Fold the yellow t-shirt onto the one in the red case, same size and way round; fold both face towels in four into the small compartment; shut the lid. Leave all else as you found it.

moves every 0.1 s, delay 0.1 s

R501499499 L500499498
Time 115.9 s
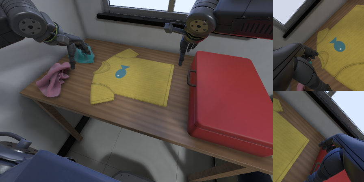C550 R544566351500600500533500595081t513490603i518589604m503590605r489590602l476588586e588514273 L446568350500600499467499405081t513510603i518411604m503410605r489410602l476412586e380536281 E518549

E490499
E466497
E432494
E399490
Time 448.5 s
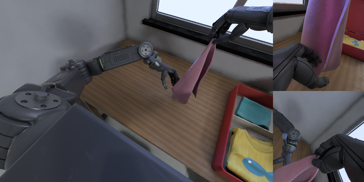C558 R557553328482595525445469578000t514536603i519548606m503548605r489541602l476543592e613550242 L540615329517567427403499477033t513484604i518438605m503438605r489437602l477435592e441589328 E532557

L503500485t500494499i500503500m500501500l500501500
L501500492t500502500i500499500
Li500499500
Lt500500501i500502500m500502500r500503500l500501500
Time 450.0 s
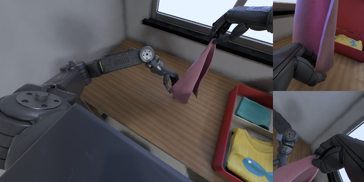C558 R557553328482595525445469578000t514536603i519548606m503548605r489541602l476543592e613550242 L541615324517566427403500477016t513473603i518446605m503443605r489444602l477443592e440590327 E532557

Lt500497499i500502499m500502499r500504500l500503500
Lt500500501i500501500m500502500r500501500l500500499
Lt500496499i500501500m500501500r500502500l500502500
Lt501489497i500505499m500503499r500501500
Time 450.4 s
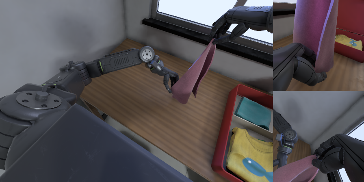C558 R557553328482595525445469578000t514536603i519548606m503548605r489541602l476543592e613550242 L541615324517566427403500477014t513473604i518448605m503445605r489448602l477447592e440590327 E532557

Lt500500501i500500501m500502500
Lt500502502i500502501m500504501
Lt499506502i500497501m500499501r500501500l500501500
Lt501492497i500505498m500502499r500504500l500504500
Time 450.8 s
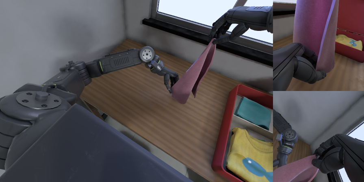C558 R557553328482595525445469578000t514536603i519548606m503548605r489541602l476543592e613550242 L541615324517566427403500477010t513471605i518449605m503448606r489450602l477448592e440590327 E532557

Lt500497500i500503500m500503500r500503500l500503500
Lt500498500i500501500m500501500r500503500l500503500
Lt500493498i500503499m500502499
Lt502482492i499509496m500505497r500503500l500503500
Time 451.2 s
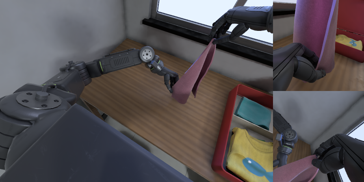C558 R557553328482595525445469578000t514536603i519548606m503548605r489541602l476543592e613550242 L541615324517566427403500477005t513468604i518451605m503449605r489453602l477452592e440590327 E532557

Lt502479491i499511496m500507498
Lt502481491
hold
Lt502481491i500512496r500501500
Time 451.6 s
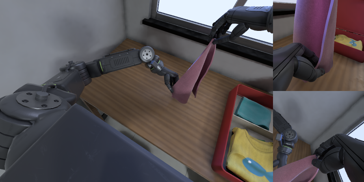C558 R557553328482595525445469578000t514536603i519548606m503548605r489541602l476543592e613550242 L541615324517566427403500477000t513464603i517452605m503452605r489456602l477454592e440590327 E532557

Lm501505498
Ll500501500
Lt502480490i499512495r500501500
Lm500505498
hold
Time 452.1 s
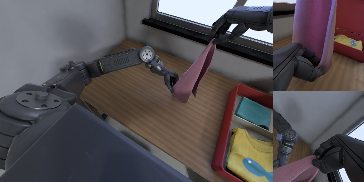C558 R557553328482595525445469578000t514536603i519548606m503548605r489541602l476543592e613550242 L541615324517566427403500477000t514465603i518452605m504453605r489457602l476455592e440590327 E532557

hold
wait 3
R501502497499503501500 L495494503504499500500
R502505496498506502500 L489489509508497500500
R504509494497511503500e505499490 L480480517513495501500
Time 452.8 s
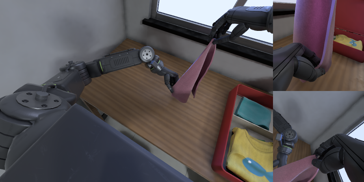C558 R557553328482595525446469578000t514536603i519548606m503548605r489541602l476543592e613550242 L541615324517567428403500477000t514465603i518452605m503453605r489457602l477455592e440589327 E532557

R505511492496514504500 L474475523516494502500
R506512491496516504500 L470471526518493503500
R506514491495517504500 L470469527519492503500
R507515491495518504500 L471467525519491504500
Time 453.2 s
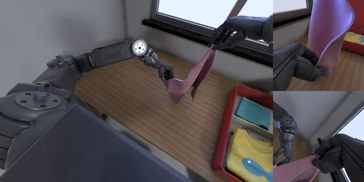C558 R559558326481595524460470587000t514536603i519548606m503548605r489541602l476543592e615551238 L533608332520579442405503470000t514464603i518452605m503454604r489457602l477455592e431582329 E532557

R507517490495519504500 L472466523519490505500
R507517490496519504500 L474464520519489505500
R506517489497519504500 L476463518519489505500
R506518489497519504500 L478463515519488506500
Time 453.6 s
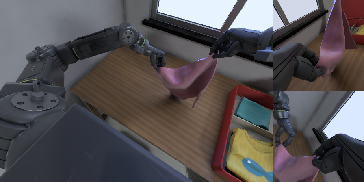C558 R561563323482596523481474595000t514536603i519548606m503548605r489541602l476543592e617552234 L523597342522591465409506460000t514464603i518452605m503454604r489457602l477455592e421572329 E532557

R506519489498519503500 L480462513518487506500
R506519489497519503500 L482462511518487507500
R505518490498519503500 L484463509517487506500
R504515491498516503500 L486468507514489505500
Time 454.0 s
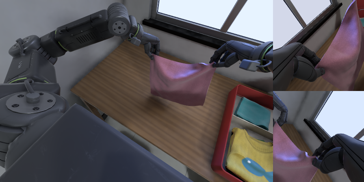C558 R563570320483596524505477597000t513536603i519548605m503548605r489541602l476543592e618555232 L516585348519598489415511448000t513464603i518452605m503454604r489457602l477455592e416565328 E532557

R503512493499512502500e500502499 L489475505511491504500
R502507495499507501500 L493485503
hold
L500497499501499501500
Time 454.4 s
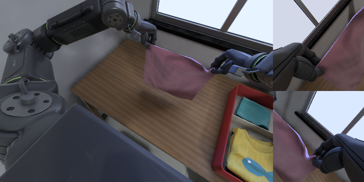C558 R565574318484595525521479595000t513536603i519548605m503548605r489541602l476543592e618556231 L512575352514599505421515441000t513464603i518452605m503454604r489457602l477455592e416561329 E532557

R500499499
hold
hold
hold
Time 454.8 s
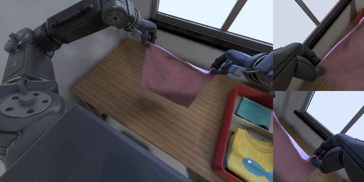C558 R565575318484596525522479595000t513536603i519548605m503548605r489541602l476543592e618556231 L512574352514599506421514440000t513464603i518452605m503454604r489457602l477455592e417561329 E532557

hold
hold
hold
hold
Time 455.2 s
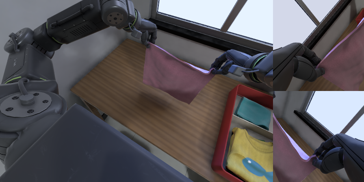C558 R565574318484596525522479595000t513536603i519548605m503548605r489541602l476543592e618556231 L512574352513599506421514440000t513464603i518452605m503454604r489457602l477455592e417561329 E532557

hold
hold
hold
hold
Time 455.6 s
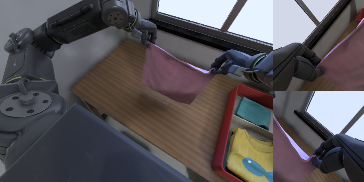C558 R565574318484596525522479595000t513536603i519548605m503548605r489541602l476543592e618556231 L512574352513599506421514440000t513464603i518452605m503454604r489457602l477455592e417561329 E532557

hold
hold
hold
hold
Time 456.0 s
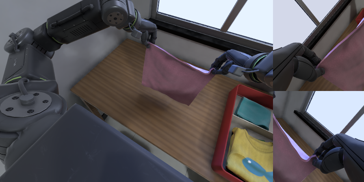C558 R565574318484596525522479595000t513536603i519548605m503548605r489541602l476543592e618556231 L512574352513599506421514440000t513464603i518452605m503454604r489457602l477455592e417561329 E532557

hold
hold
hold
hold
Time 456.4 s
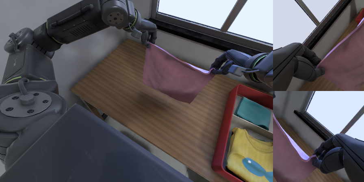C558 R565574318484596525522479595000t513536603i519548605m503548605r489541602l476543592e618556231 L512574352513599506421514440000t513464603i518452605m503454604r489457602l477455592e417561329 E532557

hold
hold
hold
hold
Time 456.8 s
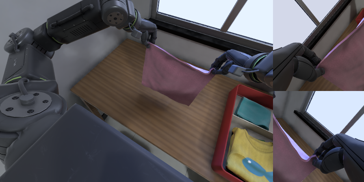C558 R565574318484596525522479595000t513536603i519548605m503548605r489541602l476543592e618556231 L512574352513599506421514440000t513464603i518452605m503454604r489457602l477455592e417561329 E532557

hold
hold
hold
hold
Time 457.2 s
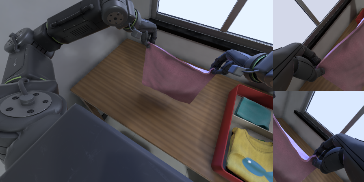C558 R565574318484596525522479595000t513536603i519548605m503548605r489541602l476543592e618556231 L512574352513599506421514440000t513464603i518452605m503454604r489457602l477455592e417561329 E532557

hold
hold
hold
R499508495 L497509497
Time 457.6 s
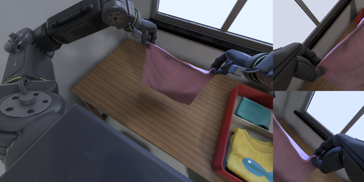C558 R565574318484596525522479595000t513536603i519548605m503548605r489541602l476543592e618556231 L512574352513599506421514440000t513464603i518452605m503454604r489457602l477455592e417561329 E532557

R500517494 L496518497500501500500
R506527504500501498500 L502527507500501499500
R513531518500501497500 L511530520501500498500
R520533530501501497500 L519532532502500498500
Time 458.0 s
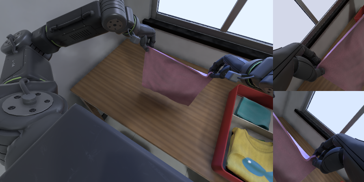C558 R565579317485596525522479595000t513536603i519548605m503548605r489541602l476543592e618558230 L511579352514599506421515441000t513464603i518452605m503454604r489457602l477455592e415562328 E532557

R523534535501500497500 L523534537502500498500
R523535535502501497500 L523535536502500498500e523518508
R522536533502501497500 L522536533
R521538532503501497500 L520537532502499498500
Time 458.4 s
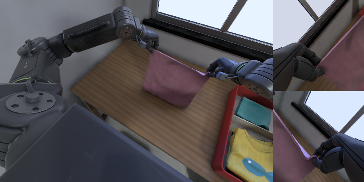C558 R572591328488596525522478595000t513536603i519548605m503548605r489541602l476543592e616564233 L519591363516598507421517441000t513464603i518452605m503454604r489457602l477455592e421568330 E532557

R521539532e490515514 L521538533
R522539532503500498500 L521539533502500499500
R522538531503501498500 L521537533503500499500
R518532527 L518531527
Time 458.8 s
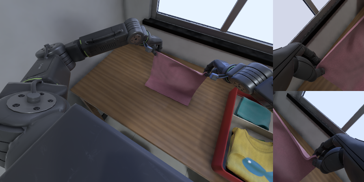C558 R580605340491596527521475595000t513536603i519548605m503548605r489541602l476543592e613570238 L526605375518598507421519441000t513464603i518452605m503454604r489457602l477455592e430575332 E532557

R514524520502501498500 L513524521
R508514511 L507513511
L503505505
hold
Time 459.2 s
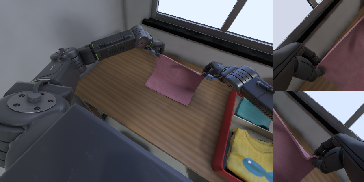C558 R585614348492595529522473594000t513536603i519548605m503548606r489541602l476543592e609574241 L531614383518598509421520441000t513464603i518452605m503454604r489457602l477455592e437579332 E532557

L500499499
hold
hold
hold
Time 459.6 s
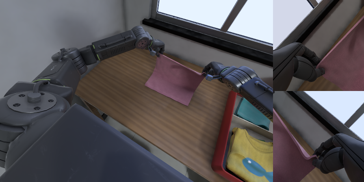C558 R586615348493595529522473594000t513536603i519548605m503548606r489541602l476543592e609574242 L532615383518598510422520441000t513464603i518452605m503454604r489457602l477455592e438579333 E532557

hold
hold
hold
hold
R497504495501501499500 L497503494501499498500
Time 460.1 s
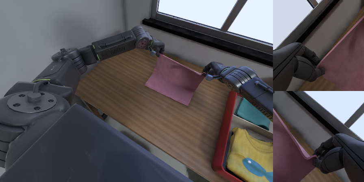C558 R586615348493595529522473594000t513536603i519548605m503548606r489541602l476543592e609574242 L532615383518598510422520441000t513464603i518452605m503454604r489457602l477455592e438579332 E532557

R494509490502502498500 L493509489503497497500
R489516483504503497500 L488517481505496496500
R485521478505504496500 L485521476507495495500
R483525475505504495500 L483525473507495495500
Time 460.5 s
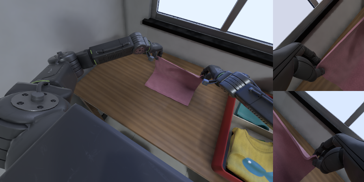C558 R583618345496595532523470592000t513536603i519548605m503548606r489541602l476543592e608577240 L529618380521597514425525440000t513464603i518452605m503454605r489457602l477455592e434581330 E532557

R483526475504504495500e494525485 L483526472507496494500
R483527475503503495500e494522486 L482527472506498494500
R483528476503502496500 L483528473506499494500
R484527477503502496500 L484528475505500494500
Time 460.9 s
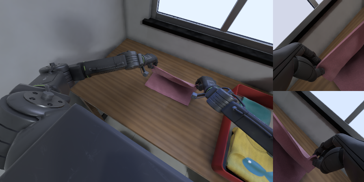C558 R578627337503593537525464590000t513536603i519548605m503548606r489541602l476543592e607586234 L523627371527593523430536439000t513464603i518452605m503454605r489457602l477455592e425588323 E532557

R485527478503501496500 L486527477505500495500
R488526481503501496500 L487526480505500495500
R489526483503501497500 L489526483505500495500i499513495e491518476
R491525486504501497500 L491525485504500496500e495518476
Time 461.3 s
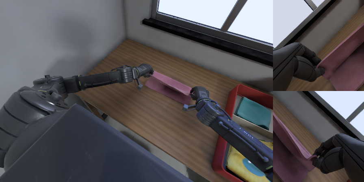C558 R573637330508591540525459588000t513536603i519548605m503548606r489541602l476543592e604593229 L519637364533590529432544441000t513464603i518452605m503454605r489457602l477455592e419594314 E532557

R492524487504501497500 L493524487503500496500e497518477
R494520489 L494520489503500497500l500501500
R495515491502501498500 L495516492
R497508495 L497509495502500499500
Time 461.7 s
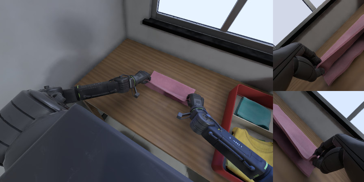C558 R570644327511589543524455586000t513536603i519548605m503548606r489541602l476543592e600599225 L516644360538587532434549443000t513464603i518452605m503454605r489457602l476456592e417600306 E532557

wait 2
R500500499
hold
Ri497487495 Lt502481491
Rt502513495i498490496m501494497r500502500l500502500 L500498499t502486494i499510496m500503498r500499500l500499500
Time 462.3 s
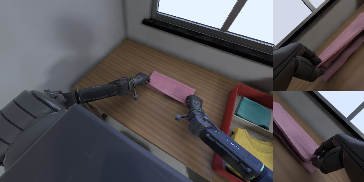C558 R570646326512589544524455586000t513536603i519548605m503548606r489541602l476543592e599601224 L516646360538586533435550443000t513464603i518452605m503454605r489457602l477456592e417602303 E532557

Rt501501500i499497499m501499499r500506500l500506500 Lt500498499i500503499m500499500r500495500l500495500
R500499499t501494502i500502500m500502500r500507500l500507500 L500498499t500507501i500499500m500497500r500493500l500492500
R500498498t500493502r500507500 L499498499t500508502i500498500m500497501r500494500
Rt500489501i499506499m500505499r500508500l500505500 L499497499500499500500t500512501i500495500m500494501r500493500l500495500
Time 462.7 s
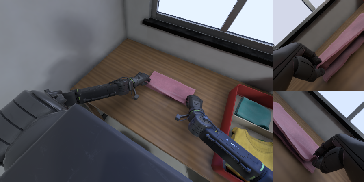C558 R570646326512589544524455586002t512534603i518548606m504549606r489546602l476548592e599601224 L516646360538586533435550443001t513465603i518451605m503452605r489453602l477452592e417602303 E532557

R500497497t500495501i500502500m500502500r500503500 L498497498499499500500t500506501i500497500m500497501r500497500l500497500
R499496493t500493500i500506500m500506500r500506500l500506500 L496496495499499501500t500506500i500494500m500494500r500494500l500494500
R497495488t500498500i500502500m500502500r500503500 L492494491498499501500t500501500i500498500m500498500r500498500l500496500
R495493482500499500500t500494500i500506500m500506500r500507500l500508500e507496490 L487491486498498502500t500505500i500494500m500494500r500493500l500493500
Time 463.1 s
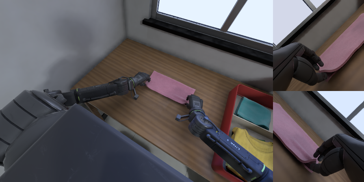C558 R570645325512589544524455586015t512525605i518553605m503553605r489552602l476553592e599601223 L515645359537587533435550442015t513475605i518447605m503447606r489447602l477446592e416602303 E532557

R494491480500498500500t500499500i500502500m500501500r500502500l501503500e509493489 L483489485497498503500t500502500i500498500m500498500r500498500l500498500
R495486485498493500500t500494500i500506500m500506500r501506500l501507500 L483483489496498504500t500505500i500495500m500495500r500494500l500495500
R495483494495487499500t500498500i500502500m500502500r501501500l500502500 L485477495494499504500t500502500i500499500m500498500r500499500l500499500
R496481503493482499500t500494500i500506500m500507500r500506500l500506500 L487472501493500504500t500504500i500496500m500496500r500496500l500496499
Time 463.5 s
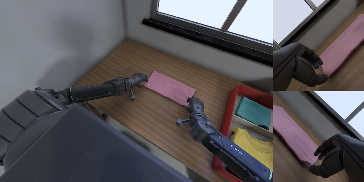C558 R568642319511589544522455586023t512521605i518558605m503557605r489558602l477560592e602599220 L510642355534589531435546439024t513479605i518442605m503443605r489442602l477440592e410597303 E532557

R497480508492479499500t500498500i500501500m500501500r500501500l500501500 L489471505493501504500t500502500i500499500m500499500r500499500l500498499
R498479511492478499500t500494500i500506500m500506500r500506500l500506500 L490470506493501505500t500503500i500497500m500497500r500497500l500497500
R498479511492478499500t500498500i500501500m500501500r500502500l500501499 L490469506493501505500
R498479511492479499500t500494500i500506500m500506500r500506500l500506499 L489469506493501504500t500503500i500497500m500497500r500497500l500498500
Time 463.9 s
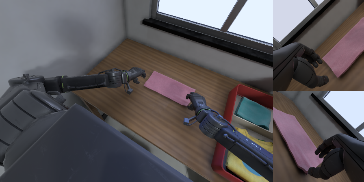C558 R566636321504593537501463593033t512517605i518562605m503562605r490562602l477564592e609589223 L505632356529593523433537436030t513482605i518439605m503439606r489439602l477437591e406585310 E532557

R497478511492479499500t500498500i500501500m500501500r500501500l500501500 L489469506493502504500
R497478512492478499500t500494500i500506500m500506500r500505500l501504500 L489469507493502504500t500502500i500498500m500498500r500498500l500498500
R497478512492478500500t500498500i500502500m500501500r500502500l500501500e507439534 L490469507494501504500t500502500i500498500l500498500
R497479512492478500500t500495500i500505500m500505500r500506500l500506500 L490470507494501504500m500499500r500499500
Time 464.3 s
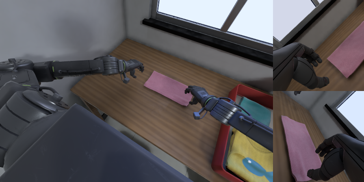C558 R565630325497596528476472593042t512512605i518566605m503566605r490567602l477568592e614574231 L502622358525596515430528435035t513485605i518437605m503436606r489436602l477435592e403573315 E532557

R497479511492479500500t500498500i500502500m500502500r500502500l500503500 L491470506494501504500t500502500m500499500r500499500l500499500
R497482509493481499500t500496500i500504500m500505500r500504500e485426541 L492474505494501503500r500499500l500499500e499488503
R501483509495487499500m500503500l500502500e481438534 L493480504495501502500e499487503
R503488506l500501500e485461521 L496488502
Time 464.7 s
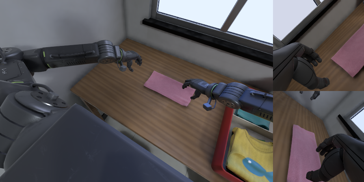C558 R563623328490598517453480586050t512508605i518571605m503571605r490571602l477572592e612550244 L498612361520598508428520434039t512486605i518435605m503435606r489435602l477433592e402565316 E532557

R503493503500498499500l500501500e492482510
Rl500501500e497496504
Rl500501500
hold
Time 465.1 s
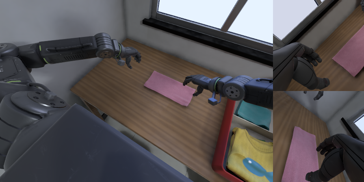C558 R564621330491598515447482583054t512506605i518573605m503573605r490573602l477575592e609540249 L497609361519598505427518434039t512487605i518435605m503435606r489435602l477433592e402563317 E532557

hold
hold
R499499498
L500499498
R499499498
